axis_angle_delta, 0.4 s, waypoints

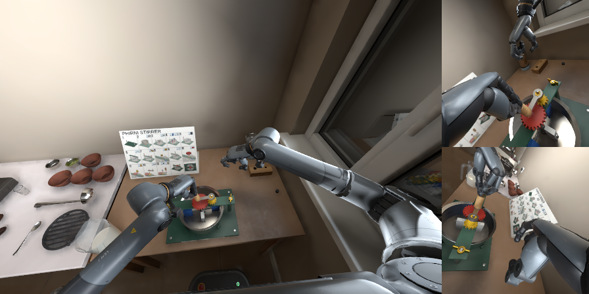R 527 -96 248, 1 0 -100, 42 91 1, 24, tips 17 18 108, 26 74 109, 6 44 75, -13 40 66. L 417 87 235, 4 -22 -97, -88 45 -14, 0, tips 15 -41 123, 24 -49 124, 6 -47 122, -13 -42 58. Base. Head -4 46. Camera 127 -5 799, 69 -5 -72, -7 -100 0

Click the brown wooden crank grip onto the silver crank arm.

right position: 0.2 -0.1 -0.1; rotation: 0.33 0.94 0.01 0.1; thumb: 0.0 0.0 0.0; index: 0.0 0.1 0.0; middle: 0.0 0.0 0.0; ring: 0.0 0.0 -0.1
left position: -0.1 -0.1 -0.5; rotation: 0.60 0.80 -0.10 1.2; gripper: 0.0; thumb: 0.5 -2.8 -1.3; index: -0.1 1.3 -0.6; middle: 0.0 0.7 -0.4; ring: 0.0 0.0 0.0
base: 0.0 0.0 0.0
